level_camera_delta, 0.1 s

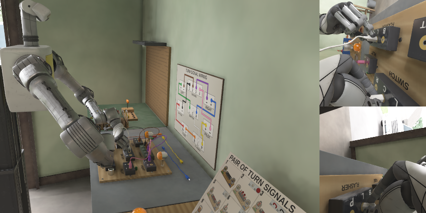R -247 622 1210, 35 74 57, -81 -5 58, 0, tips 17 39 133, 18 60 135, 7 49 68, -11 47 60. L -157 621 1324, 67 74 -8, 8 4 100, 0, tips 17 -41 134, 17 -62 135, 7 -48 68, -11 -47 60. Base. Camera 680, 1 27 96, 100 -3 0

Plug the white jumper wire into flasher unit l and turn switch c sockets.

R501509501500500500501t503531485i506469484m500500500r500500501 L501510501500500501500t506470486i506530485m500500500r500500500 B500500500
